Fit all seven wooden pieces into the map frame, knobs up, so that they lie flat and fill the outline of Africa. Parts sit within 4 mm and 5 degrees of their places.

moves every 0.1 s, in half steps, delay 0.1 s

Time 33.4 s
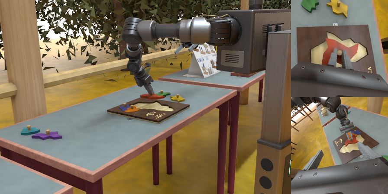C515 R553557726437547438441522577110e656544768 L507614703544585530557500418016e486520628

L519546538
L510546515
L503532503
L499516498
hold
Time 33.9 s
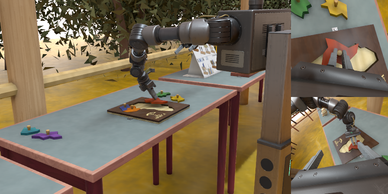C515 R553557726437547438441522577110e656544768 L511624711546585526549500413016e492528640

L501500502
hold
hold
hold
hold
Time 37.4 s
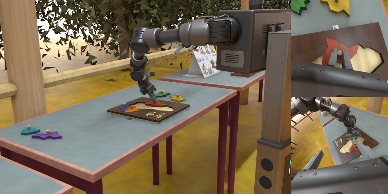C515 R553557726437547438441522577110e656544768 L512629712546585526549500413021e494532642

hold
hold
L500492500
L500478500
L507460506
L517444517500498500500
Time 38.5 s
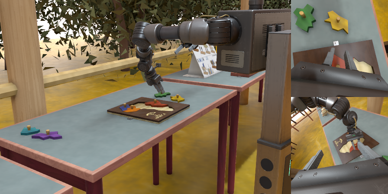C515 R553557725437547438441522577110e656544768 L524617723544585529555500416032e497525647

L587500580500486500500
L581506576500486500500
L574518570500488500500
L556530551500490500500
L533534530
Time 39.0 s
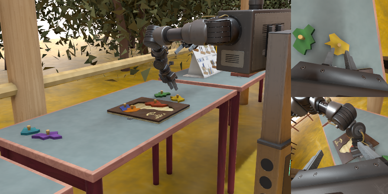C515 R553557726437547438441522577110e656544768 L545619743541585533564499423032e511531663

L511528511
L501514502
hold
hold
hold
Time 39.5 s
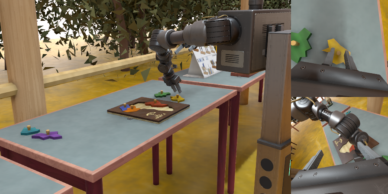C515 R553557726437547438441522577110e656544768 L549624747540585534566499425032e517535666

L500514500501500502500
L499526498
L499534496
L497528499502498499500
L500518500
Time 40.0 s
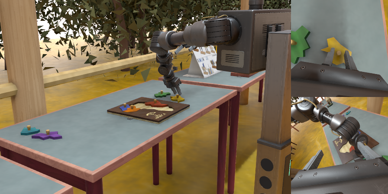C515 R553557726437547438441522577110e656544768 L549628747539585535566500425032e518538667

L500508500
L500500500
L499500498500500500468
hold
hold
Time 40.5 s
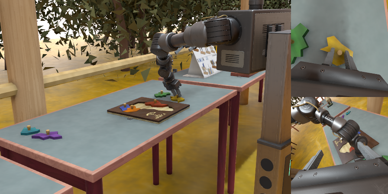C515 R553557726437547438441522577110e656544768 L549631747539585535566500425031e518540666

hold
hold
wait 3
L500486500
L500470500
L496448495
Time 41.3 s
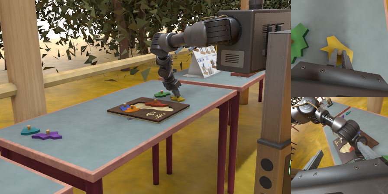C515 R553557726437547438441522577110e656544768 L549630747539585535566500425016e518540666

L495434487500494500500
L485436478500482500500
L480450469500470500500
L474468467500464500500
L475476469500462500500
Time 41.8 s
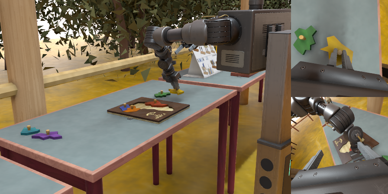C515 R553557726437547438441522577110e656544768 L547618744536585538572501431016e508530660

L476486471500462500500
L478492470500460500500e469494465
L477496468500462500500e477496473
L474498467500462500500
L473496468500462500500
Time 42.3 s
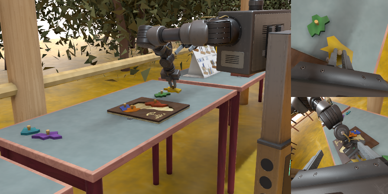C515 R553557726437547438441522577110e656544768 L540613735519585549593501462016e500528651

L474502465499462498500
L473500468500462500500
L471500468500462500500
L471500470500462500500
L469500469500462500500
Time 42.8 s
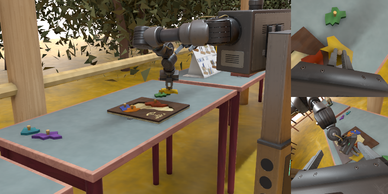C515 R553557726437547438441522577110e656544768 L533613727502585553600501495016e496529645

L467500470500462500500
L466498472500462500500
L464500473500462500500
L463500476498462501500
L461500476498462501500e506490510
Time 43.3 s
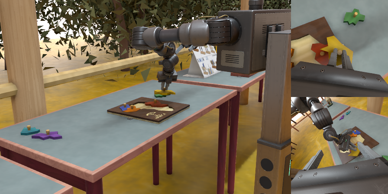C515 R553557726437547438441522577110e656544768 L524613720484585551596500529016e494529643

L460498479501460502500
L461500481501462502500
L459500483500460500500
L458500486500462500500
L455500489500460500500
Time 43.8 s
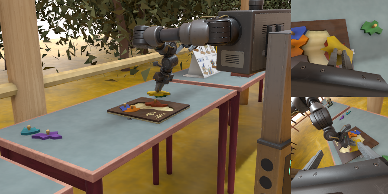C515 R553557726437547438441522577110e656544768 L514613714468585543581500559016e496528645

L456500491498462501500
L457498495498462501500e519484527
L458498497500462500500e522472530
L458498497500462500500e522470530
L458500497500462500500e526480529
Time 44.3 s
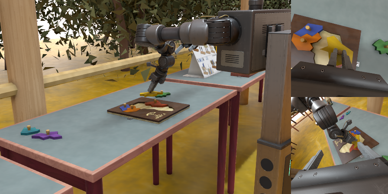C515 R553557726437547438441522577110e656544768 L503613713456585529556501583016e499526650

L456502498501462502500e522484530
L447514497501464502500e519502521
L440522500500468500500
L448538499500480500500
L465548498500492500500
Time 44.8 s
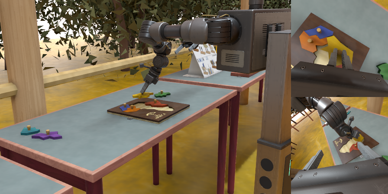C515 R553557726437547438441522577110e656543768 L490615712448585514527501596016e504524656

L482542498
L494528500
L500514500
hold
hold
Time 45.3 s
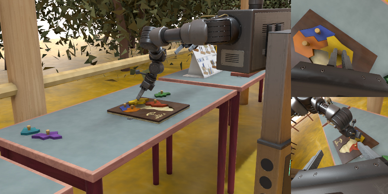C515 R553557726437547438441522577110e656544768 L485624712448585512523501597016e505531656

hold
L500500500
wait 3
L502500499
L503502497
L503506497
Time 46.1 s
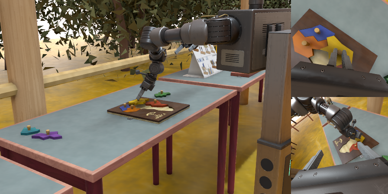C515 R553557726437547438441522577110e656544768 L485624712448585512523501597016e505531656

L501508497
L500510500
L500510500
L500512500
L500510500
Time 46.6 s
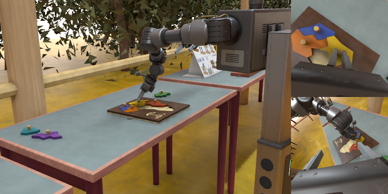C515 R553557726437547438441522577110e656544768 L485627712448585512523501597016e505532656

L500508500
L499506503
L499506503
L500504500
hold
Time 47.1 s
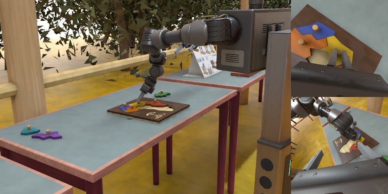C515 R553557726437547438441522577110e656544768 L485629712448585512523501597016e506534657

hold
R507502506504504499460 L500500500500500500516
R517504515507510495460
R528506528510516494460
R538508537514522491460 L502496499
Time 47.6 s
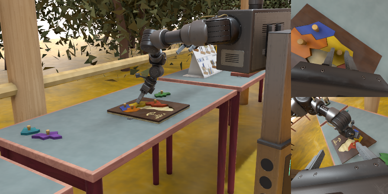C515 R555558728435550443445520581094e658543769 L485629712448585512523500597032e506534656

R547512544517528487460 L502488499
R552512546518530485460 L500474500
R553512548520530484500 L499456498500504500500
R553512548519530482500 L500442496500508500500
R553514548516530481500 L504442488500520500500
